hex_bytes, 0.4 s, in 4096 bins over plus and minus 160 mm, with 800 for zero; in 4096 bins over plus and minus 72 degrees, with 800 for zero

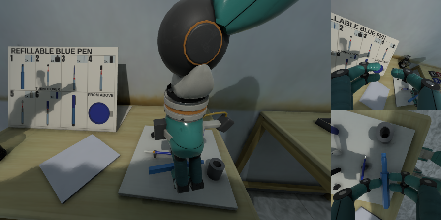R 28 239 151, 0 100 2, 19 2 -98, 12, tips 0 -16 129, 12 13 130, -12 13 130. L -330 -30 253, 39 52 76, 89 -43 -16, 20, tips 0 19 130, 12 -18 130, -12 -18 130. Base. Head 6 32. Camera 295, 0 52 85, 100 0 0

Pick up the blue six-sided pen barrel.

7B76C8674980873689FFF800800800800800800800800800800800800800800800D7B800800800800800800800800800800800800800800
